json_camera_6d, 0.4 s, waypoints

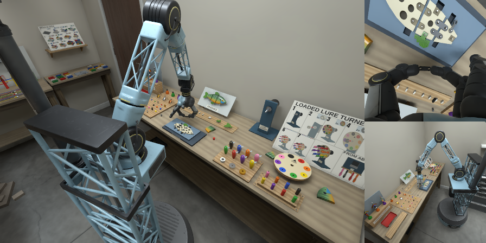R 31 -36 1261, 3 80 60, -95 -16 25, 24, tips 0 -25 158, 30 111 168, 0 22 160, -30 110 167. Base. Camera 773, -4 -81 -59
{"arm": {"position": [0.031, -0.036, 1.261], "rotation": [-0.296, 0.582, -0.758, -0.955, -0.157, 0.252], "gripper": 0.024, "thumb": [0.000, -0.025, 0.158], "index": [0.030, 0.111, 0.168], "middle": [0.000, 0.022, 0.160], "ring": [-0.030, 0.110, 0.167]}, "base": [0.000, 0.000, 0.000]}

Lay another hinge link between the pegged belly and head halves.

{"arm": {"position": [0.019, 0.019, 1.198], "rotation": [-0.643, 0.476, -0.599, -0.765, -0.364, 0.532], "gripper": 0.009, "thumb": [0.000, -0.024, 0.157], "index": [0.030, 0.111, 0.168], "middle": [0.000, 0.020, 0.159], "ring": [-0.030, 0.110, 0.167]}, "base": [0.000, 0.000, 0.000]}
